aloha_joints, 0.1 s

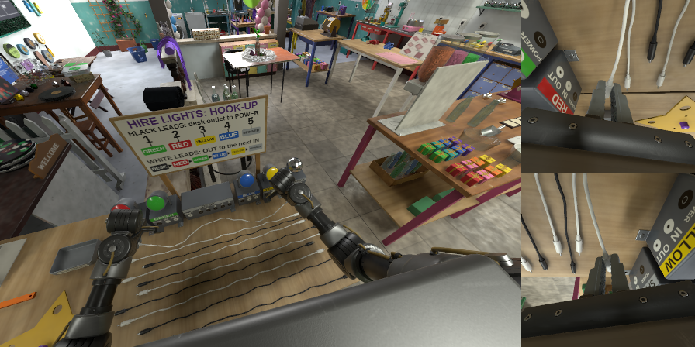R joints 20 10 -25 92 -10 -105 95, 533 -239 78, 15 -30 -94, 90 44 1, 10. L joints 8 20 -9 103 4 -106 79, 465 404 79, 8 33 -94, -97 24 0, 10. Torso joints 935. Base. Camera 127 -16 768, 65 -14 -75, -21 -98 0
[0.136, 0.355, -0.154, 1.799, 0.076, -1.843, 1.382, 0.09, 0.357, 0.173, -0.431, 1.608, -0.177, -1.839, 1.653, 0.09, 0.935, 0.000, 0.000, 0.000]

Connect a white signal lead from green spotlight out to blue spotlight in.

[0.116, 0.335, -0.135, 1.878, 0.033, -1.850, 1.256, 0.00, 0.343, 0.156, -0.429, 1.681, -0.230, -1.858, 1.547, 0.00, 0.935, 0.000, 0.000, 0.000]
